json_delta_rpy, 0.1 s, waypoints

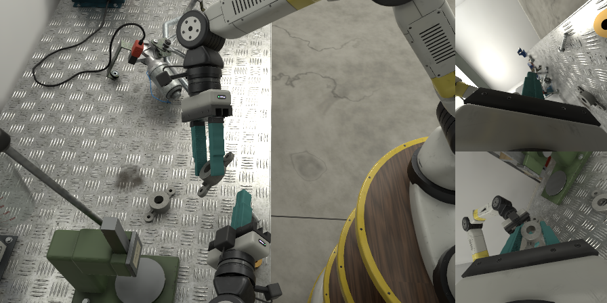R 618 -4 199, -10 81 -57, 61 -41 -68, 46. L 550 16 133, -4 -98 -19, 73 10 -68, 0. Camera 544 435 848, 5 -60 -80, -100 -7 -2

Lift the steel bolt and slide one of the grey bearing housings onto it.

{"right": {"position": {"x": 0.9, "y": -1.3, "z": -0.2}, "rotation": {"roll": 0.0, "pitch": 0.0, "yaw": -0.1}, "grip": 0.33}, "left": {"position": {"x": 0.3, "y": -0.2, "z": -0.3}, "rotation": {"roll": 0.5, "pitch": 0.2, "yaw": 0.3}}}
